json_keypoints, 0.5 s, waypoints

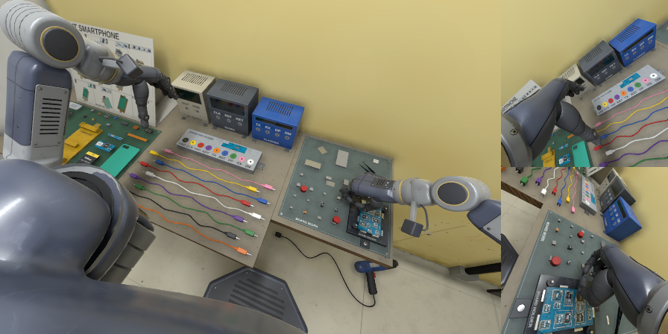R 435 -157 27, 2 3 -100, 35 94 4, 0, tips 18 35 106, 19 55 108, 6 44 65, -10 41 58, -21 40 53. L 390 392 236, 0 0 -100, -100 0 0, 96, tips 15 12 123, 21 -106 124, 4 -106 125, -13 -107 122, -28 -104 102. Base. Camera 99 27 571, 52 21 -83, 37 -93 0
{"right": {"points": [432.5, -160.6, 147.1, 431.4, -166.4, 26.8, 438.4, -147.6, 27.5], "thumb": [17.7, 34.6, 106.0], "index": [19.2, 55.4, 107.7], "middle": [6.3, 44.0, 65.2], "ring": [-9.8, 40.8, 58.2], "little": [-21.4, 39.9, 53.0]}, "left": {"points": [390.3, 392.2, 355.8, 332.0, 392.0, 235.9, 448.0, 392.1, 235.7], "thumb": [15.0, 12.0, 123.1], "index": [21.1, -105.7, 124.2], "middle": [4.0, -106.2, 125.3], "ring": [-12.5, -106.9, 121.5], "little": [-28.2, -104.4, 102.2]}, "base": [0.0, 0.0, 0.000]}

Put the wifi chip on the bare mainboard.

{"right": {"points": [396.0, -228.8, 144.4, 395.4, -234.1, 24.1, 397.0, -214.2, 24.9], "thumb": [18.3, 38.6, 104.0], "index": [19.3, 52.2, 106.0], "middle": [6.3, 45.0, 64.6], "ring": [-9.8, 41.7, 57.5], "little": [-21.1, 40.3, 52.6]}, "left": {"points": [390.1, 392.2, 355.8, 332.0, 392.1, 235.8, 448.0, 392.2, 235.7]}, "base": [-0.1, 0.0, 0.000]}
